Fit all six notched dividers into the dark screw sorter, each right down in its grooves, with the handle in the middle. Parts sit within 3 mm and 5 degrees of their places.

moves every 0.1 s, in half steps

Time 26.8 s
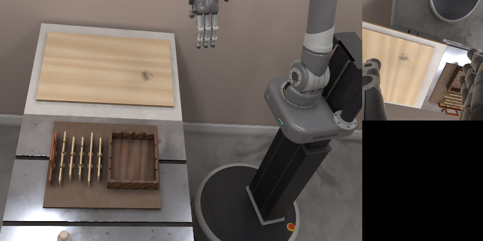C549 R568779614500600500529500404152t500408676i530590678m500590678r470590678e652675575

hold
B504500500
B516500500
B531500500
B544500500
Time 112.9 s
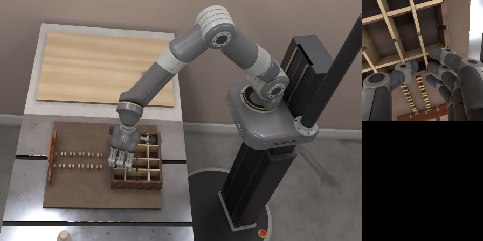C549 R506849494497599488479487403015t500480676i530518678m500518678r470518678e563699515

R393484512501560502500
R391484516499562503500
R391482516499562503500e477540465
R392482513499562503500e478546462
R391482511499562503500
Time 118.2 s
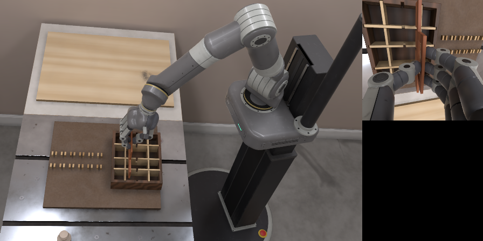C549 R514832507477597498403477493000t500486675i530509678m500510678r470510678e589686506

R539510503
R518510503
hold
hold
hold
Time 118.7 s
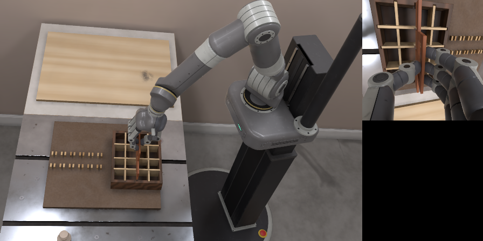C549 R519834507477597498403477494000t500486675i530509678m500510678r470510678e590684507

R500502500501500497500
R497506499501502495500
R496510498501502495500
R499510498
R500510500
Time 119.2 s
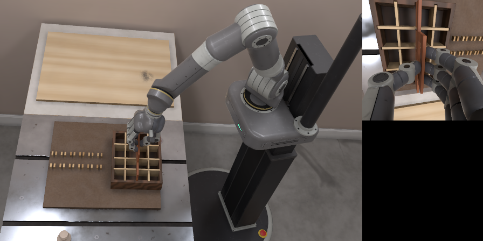C549 R519836507480598499402480494000t500486675i530509678m500510678r470510678e588686505

R501510502
R500510500
R500510500
R500510500
R500510500
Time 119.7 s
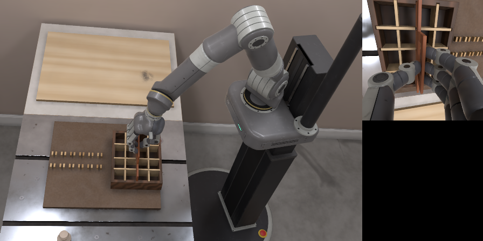C549 R519839507480598499402480494000t500486675i530509678m500510678r470510678e586688504

R500510500
R500510500
R501510502
R501510502
R500510500
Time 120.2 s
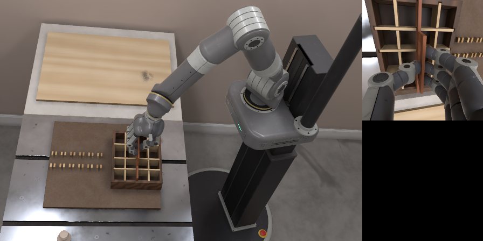C549 R519842507480598499402480494000t500486675i530509678m500510678r470510678e583689505

R500510500
R500510500
R500510500
R500510500
R500512500
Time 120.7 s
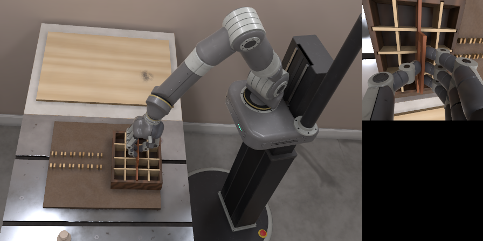C549 R519844507480598499402480494000t500486675i530509678m500510678r470510678e580690505

R500512500
R501510502
R500506500
hold
hold
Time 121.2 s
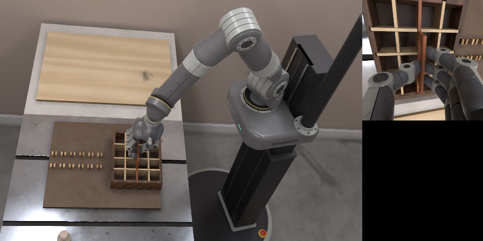C549 R519847507480598499402480494000t500486675i530509678m500510678r470510678e578691505

Rt500512495i500493498m500494498r500493498
Rt500499500i500499500m500499500r500499500
Rt500498500i500501500m500501500r500501500
Rt500497500i500503500m500503500r500503500
Rt500497500i500504500m500504500r500504500
Rt500495500i500508500m500507500r500507500
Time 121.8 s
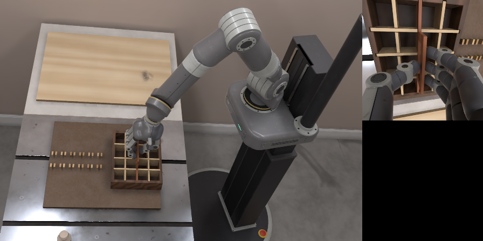C549 R519847507480598499402480494007t500483676i530513678m500513678r470514678e578692505

hold
Rt500498500
Rt500499500i500502500
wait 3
R500498500
R500496500
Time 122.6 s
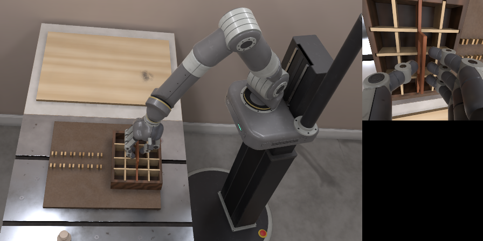C549 R519847507480598499402480494015t500479676i530519678m500518678r470518678e578691505

R500490500
R502482499
R502470499e529486494
R501458502e538482494
R500444500t500491500i500508500m500509500r500508500e549476497
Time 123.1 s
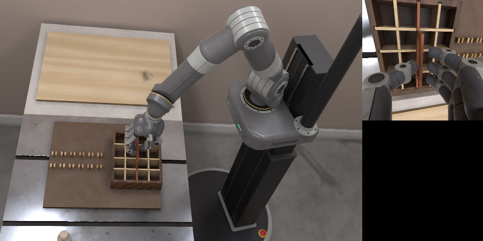C549 R519840507480598499402480494015t500479676i530519678m500518678r470518678e584688505

R500430500t500484500i500516500m500516500r500516500e558472500
R500426500m500515500e560472507
R500432500500500500500e551474512
R498448501e538482513
R498464501e526490508
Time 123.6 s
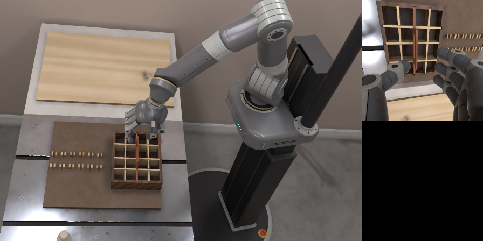C549 R519822507480598498402480494046t500464676i530534678m500534678r470534678e599681508

R500482500
hold
hold
R498500501
hold
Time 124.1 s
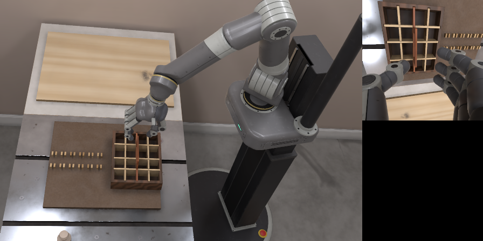C549 R519820507480598499402480494047t500464676i530535678m500534678r470534678e601680508

hold
hold
hold
hold
hold
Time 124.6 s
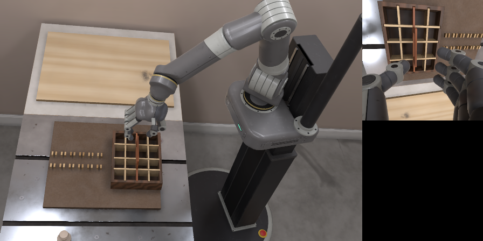C549 R519819507480598499402480494047t500464676i530535678m500534678r470534678e601680508

hold
hold
hold
hold
hold
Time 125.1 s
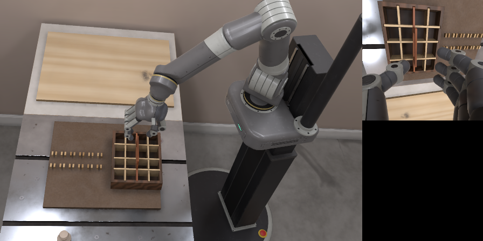C549 R519819507480598499402480494047t500464676i530535678m500534678r470534678e601680508

done
